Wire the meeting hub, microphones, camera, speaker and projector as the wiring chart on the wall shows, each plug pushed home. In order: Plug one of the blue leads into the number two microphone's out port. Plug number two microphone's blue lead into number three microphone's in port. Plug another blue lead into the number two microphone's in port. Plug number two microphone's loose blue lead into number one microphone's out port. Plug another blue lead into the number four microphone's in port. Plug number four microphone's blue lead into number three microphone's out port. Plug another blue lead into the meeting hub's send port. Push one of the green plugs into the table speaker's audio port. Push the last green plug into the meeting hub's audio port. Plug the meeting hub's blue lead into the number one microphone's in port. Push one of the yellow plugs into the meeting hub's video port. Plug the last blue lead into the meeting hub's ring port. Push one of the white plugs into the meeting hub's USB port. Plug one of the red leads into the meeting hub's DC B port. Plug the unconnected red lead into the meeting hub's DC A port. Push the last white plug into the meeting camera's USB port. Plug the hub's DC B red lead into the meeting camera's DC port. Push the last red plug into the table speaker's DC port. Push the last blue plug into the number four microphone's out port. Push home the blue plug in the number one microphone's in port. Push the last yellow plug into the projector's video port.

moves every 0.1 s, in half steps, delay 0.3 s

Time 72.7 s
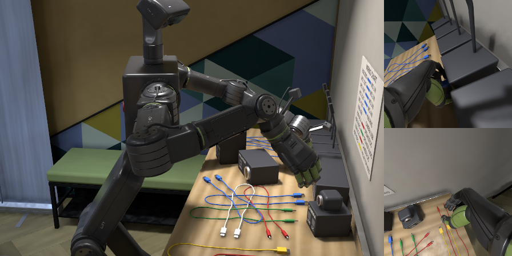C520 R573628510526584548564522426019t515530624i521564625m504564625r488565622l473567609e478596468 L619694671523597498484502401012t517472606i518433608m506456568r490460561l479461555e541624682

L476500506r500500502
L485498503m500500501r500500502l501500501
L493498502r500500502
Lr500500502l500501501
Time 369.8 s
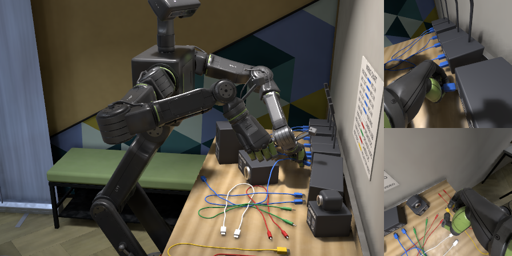C520 R554628537539583540542523412005t518532606i518562607m507543574r490541566l479539559e453600522 L615695656543590494480503402000t509448599i522461600m507455563r490457556l478458551e571614694

L490490505497506503500t509520507i496478507m500500503r500501504
L485486503497504503500t512517505i498488503m500500502
L483486501t511512502i499497501r500500502
L483488501t510507500i500501500m500500502r500500502
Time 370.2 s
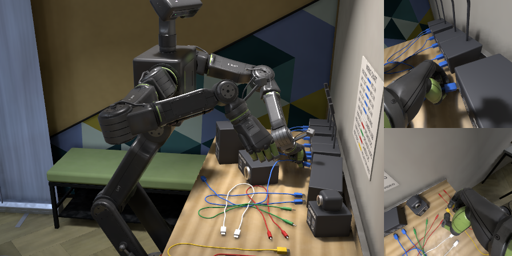C520 R555628537538583540542523412005t518532606i518562607m507543574r490541566l479539559e453600522 L614696657542590491473503404000t509457603i520449604m506456571r490458560l478460555e571613697

L490488499499500502500i500501500m500500502r500500502
Lt506500498m500500502r500500502
L500492500497500500500
Lt504497498r500501501
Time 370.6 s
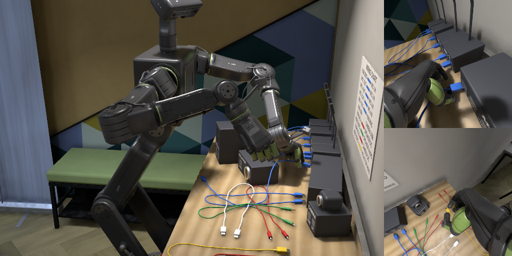C520 R555628537538583540542523412005t518532606i518562607m507543574r490541566l479539559e452600522 L611695658541590490470503405011t518473608i518438608m506457572r490459563l478460559e572612700

L501492498t504496498r500501501
Lt503495498
Lt503495497
Lt502495497
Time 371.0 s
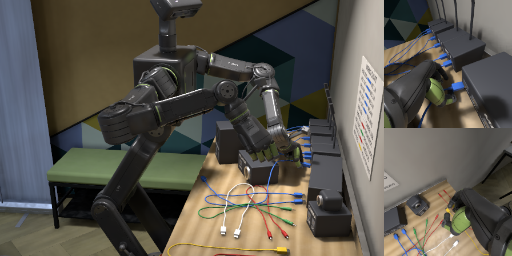C520 R555628537539583540542523412005t518532606i518562607m507543574r490541566l479539559e452600522 L610695658541591489470502405011t519474607i518438608m506457574r490459565l478460559e572612700

Lt502501499i499495500
L498492496t502502499
L495492490
L492494482i500499500
L491494479
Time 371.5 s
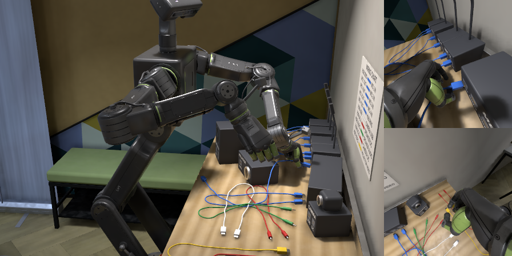C520 R555628537538583540542523412005t518532606i518562607m507543574r490541566l479539559e452600522 L610695657541591489470502405009t518471606i518437608m506457574r490460566l478460559e572612700

L493496481
L495498485499498502500t501501500
L494494492
L494492500t498500501
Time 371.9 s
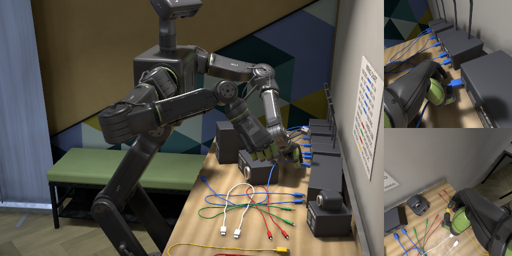C520 R555628537539583540542523412005t518532606i518562607m507543574r490541566l479539559e452600522 L609694655541590489470502405013t519472605i517433608m506457574r490460566l478460559e572612698

Lt498500501
hold
L499498502t499500500
hold
